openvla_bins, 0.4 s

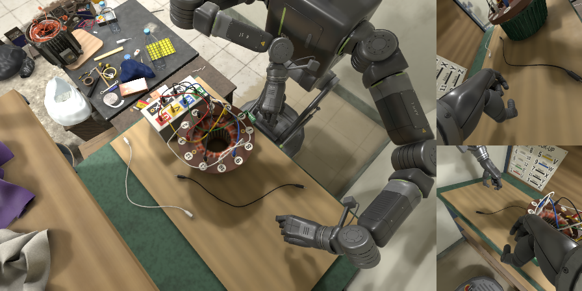R 207 -91 759, 33 49 81, -47 82 -31, 14, tips 18 26 107, 17 68 108, 6 43 74, -10 40 66, -22 39 60. L 231 256 703, 3 36 93, 94 30 -15, 14, tips 17 -26 106, 17 -68 108, 6 -44 74, -10 -40 66, -21 -39 59. Base. Camera 832, -2 -37 -93

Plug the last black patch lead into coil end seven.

128 128 128 128 128 128 39 128 128 128 128 128 128 128 128 128 128 128 128 128 128 128 115 101 154 129 147 176 20 128 128 129 128 130 129 128 128 128 128 128 128 128 128 129 128 128 128
